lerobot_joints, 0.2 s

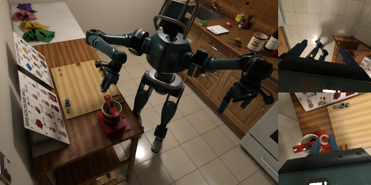R joints 107 38 -90 105 -98 103 101, 493 -193 259, 32 -26 -91, -61 -79 1, 29. L joints 150 49 -130 65 -62 114 -125, 438 432 433, 0 1 -100, 72 -69 0, 110. Torso joints 407. Base. Camera 1095 266 989, -66 -27 -71, -47 88 10
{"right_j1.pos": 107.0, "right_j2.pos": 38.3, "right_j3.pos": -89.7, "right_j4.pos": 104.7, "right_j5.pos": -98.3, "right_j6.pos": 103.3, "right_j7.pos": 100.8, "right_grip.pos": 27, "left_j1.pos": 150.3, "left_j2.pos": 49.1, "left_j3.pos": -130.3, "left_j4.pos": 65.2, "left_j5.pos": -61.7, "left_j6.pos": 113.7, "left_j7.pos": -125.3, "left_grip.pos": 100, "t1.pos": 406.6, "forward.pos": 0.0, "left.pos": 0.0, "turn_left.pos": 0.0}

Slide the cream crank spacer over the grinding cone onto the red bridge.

{"right_j1.pos": 111.4, "right_j2.pos": 28.9, "right_j3.pos": -91.6, "right_j4.pos": 95.1, "right_j5.pos": -95.0, "right_j6.pos": 102.0, "right_j7.pos": 98.8, "right_grip.pos": 0, "left_j1.pos": 150.2, "left_j2.pos": 49.1, "left_j3.pos": -130.3, "left_j4.pos": 65.1, "left_j5.pos": -61.6, "left_j6.pos": 113.7, "left_j7.pos": -125.3, "left_grip.pos": 100, "t1.pos": 406.5, "forward.pos": 0.0, "left.pos": 0.0, "turn_left.pos": 0.0}
